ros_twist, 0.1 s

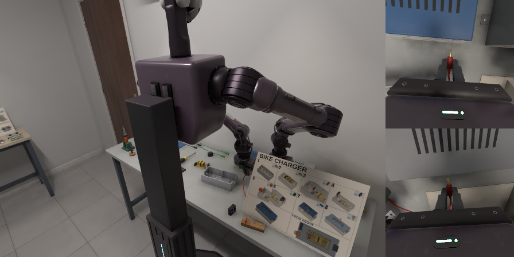R 436 -231 881, 0 -9 -100, 1 -100 9, 12. L 434 -48 831, 26 0 -97, 0 -100 0, 12. Base. Camera -470 -548 1586, 65 64 -41, 67 -73 -9

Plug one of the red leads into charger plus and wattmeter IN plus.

right_twist: {linear: {x: 0.000, y: 0.000, z: 0.000}, angular: {x: 0.00, y: 0.00, z: 0.00}}
right_gripper: {position: 0.000}
left_twist: {linear: {x: 0.013, y: 0.001, z: 0.001}, angular: {x: 0.00, y: 0.00, z: 0.00}}
left_gripper: {position: 0.000}
cmd_vel: {linear: {x: 0.000, y: 0.000}, angular: {z: 0.00}}
